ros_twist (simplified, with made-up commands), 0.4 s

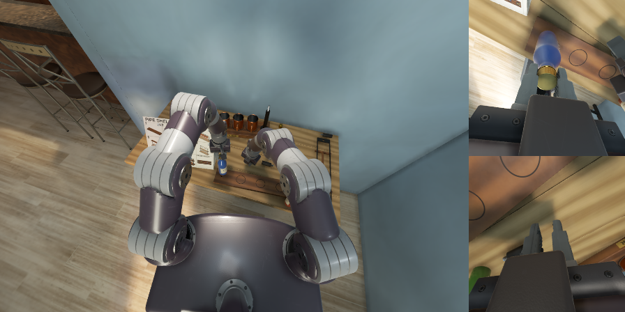R 536 -26 98, 16 8 -98, 50 85 15, 19. L 485 120 217, 0 0 -100, 14 -99 0, 27. Base. Camera 14 8 970, 54 5 -84, 9 -100 0

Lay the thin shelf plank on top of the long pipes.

right_twist: {linear: {x: 0.024, y: -0.124, z: 0.082}, angular: {x: 0.19, y: 0.18, z: -1.46}}
right_gripper: {position: 0.019}
left_twist: {linear: {x: 0.120, y: -0.061, z: -0.008}, angular: {x: 0.01, y: 0.01, z: -0.24}}
left_gripper: {position: 0.015}
cmd_vel: {linear: {x: 0.000, y: 0.000}, angular: {z: 0.000}}
